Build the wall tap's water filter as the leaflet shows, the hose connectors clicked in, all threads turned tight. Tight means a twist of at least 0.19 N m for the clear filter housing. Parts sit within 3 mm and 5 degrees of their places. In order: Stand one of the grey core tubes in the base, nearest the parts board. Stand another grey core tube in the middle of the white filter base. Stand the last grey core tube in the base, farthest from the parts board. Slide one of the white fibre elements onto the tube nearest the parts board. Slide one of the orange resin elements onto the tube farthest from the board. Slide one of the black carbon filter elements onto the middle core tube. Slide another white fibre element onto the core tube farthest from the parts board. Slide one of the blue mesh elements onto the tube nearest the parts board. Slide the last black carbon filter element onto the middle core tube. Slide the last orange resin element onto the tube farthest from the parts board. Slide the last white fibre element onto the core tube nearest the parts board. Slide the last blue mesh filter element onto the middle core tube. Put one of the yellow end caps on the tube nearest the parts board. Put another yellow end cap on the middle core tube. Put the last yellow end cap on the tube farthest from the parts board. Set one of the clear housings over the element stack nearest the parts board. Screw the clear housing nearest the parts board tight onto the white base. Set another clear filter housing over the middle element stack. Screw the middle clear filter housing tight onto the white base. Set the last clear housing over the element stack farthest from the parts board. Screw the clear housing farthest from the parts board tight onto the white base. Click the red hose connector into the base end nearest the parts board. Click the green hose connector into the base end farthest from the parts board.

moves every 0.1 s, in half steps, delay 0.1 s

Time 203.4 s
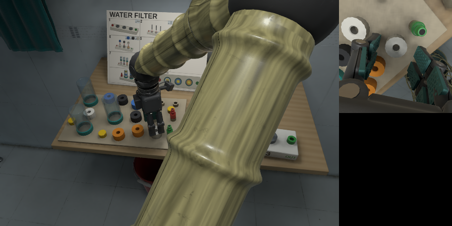C545 R478662400501600500532500405058e531529322

hold
R503516501
R504532499
R503538501
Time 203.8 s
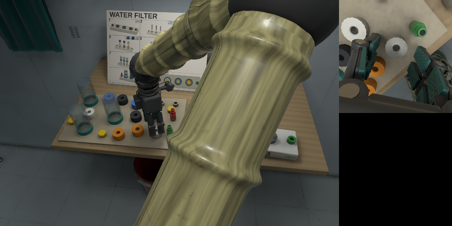C545 R479664400500600500532500405058e531530324

R500532500500502500500
R499522498
R499514498
hold
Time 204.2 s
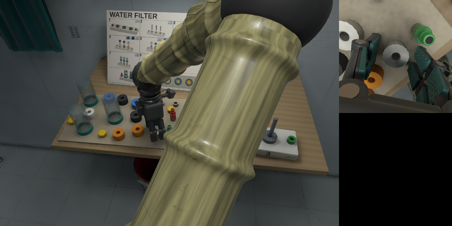C545 R479670400500600500531500405058e530532327

hold
R500500500500500500478
hold
hold
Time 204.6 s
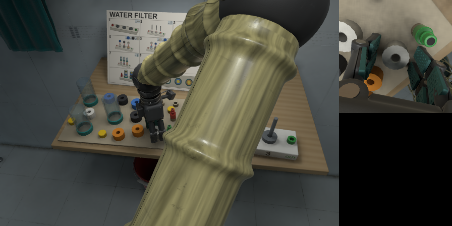C545 R479671400500600500531500405048e530532327

hold
R500496500
R500474500500498500497e515494486
R500446500500496500500
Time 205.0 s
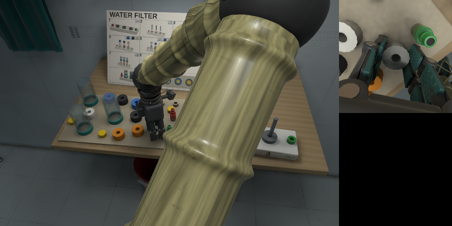C545 R479671400500600500531500405039e530532327

R504422499500494500500
R512408500500490500500e528472451
R539414498500486500500e548484442
R573428498500484500500e559492440
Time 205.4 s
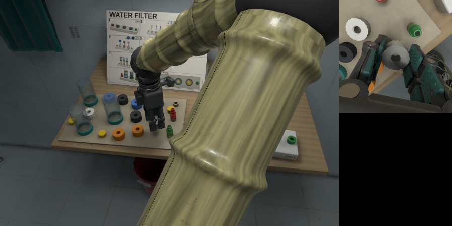C545 R481653400500600501537500407039e537526315

R593446497498484501500e567504442
R599460495498484501500e567512445
R602470496500482500500e563518447
R605470496500482500500e559518447
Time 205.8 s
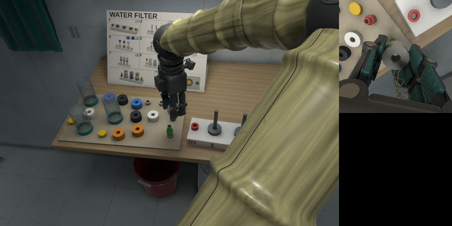C545 R501641400500600500549501413039e552529302

R602470496499484498500e552518452
R593474497499484498500e547518458
R574490497499486498500e537518469
R554506498500492500500e525518484
